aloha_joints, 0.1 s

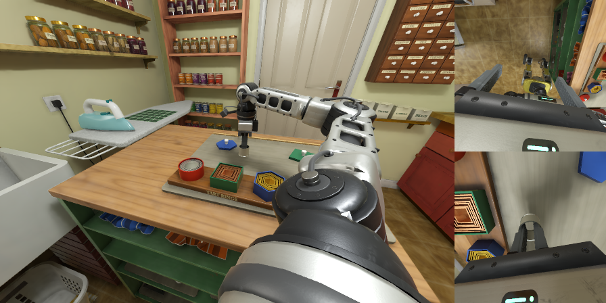R joints 62 100 -55 91 -84 98 -30, 301 -571 97, -1 1 -100, 40 -92 -1, 15. L joints 167 10 -147 58 -17 115 -156, 365 170 456, 0 0 -100, 0 -100 0, 110. Torso joints 461. Base. Head -59 30. Camera 86 -78 385, 44 -75 -49, -86 -51 0
[2.913, 0.182, -2.559, 1.008, -0.305, 2.016, -2.727, 1.00, 1.085, 1.753, -0.961, 1.596, -1.473, 1.706, -0.531, 0.14, 0.461, 0.000, 0.000, 0.000, -1.034, 0.517]

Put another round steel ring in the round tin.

[2.913, 0.182, -2.559, 1.009, -0.306, 2.016, -2.728, 1.00, 1.100, 1.652, -0.880, 1.642, -1.503, 1.795, -0.356, 0.14, 0.461, 0.000, 0.000, 0.000, -1.033, 0.517]
